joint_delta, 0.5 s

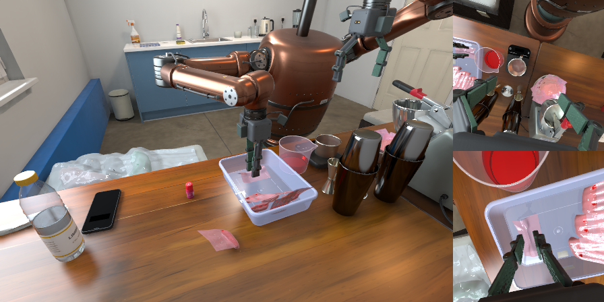R joints 43 94 -27 108 -85 89 -64, 502 -414 33, 0 0 -100, 100 5 0, 25. L joints 129 38 -67 101 122 -97 96, 505 -78 284, 0 0 -100, 0 100 0, 138. Torso joints 198. Camera 1050 -673 468, -81 25 -52, 32 95 -3

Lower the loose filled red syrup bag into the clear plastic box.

R520511511497521526498501
